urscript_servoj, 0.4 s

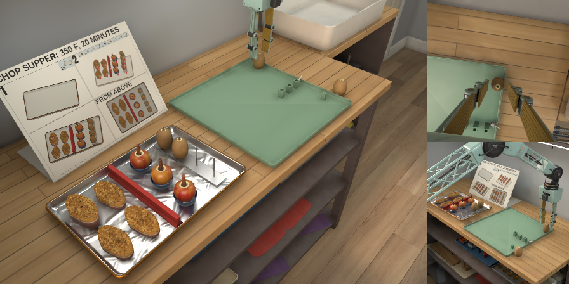R joints 12 58 65 0 58 -13, 1000 -213 83, 0 0 -100, 1 -100 0, 58. Torso joints 158. Camera 211 810 728, 54 -53 -65, -71 -71 -1
servoj([0.2158, 1.0050, 1.1324, -0.0013, 1.0057, -0.2233])
rq_move(171)
set_torso([0.158])

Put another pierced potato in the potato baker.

servoj([0.2157, 1.0304, 1.1448, -0.0012, 0.9649, -0.2232])
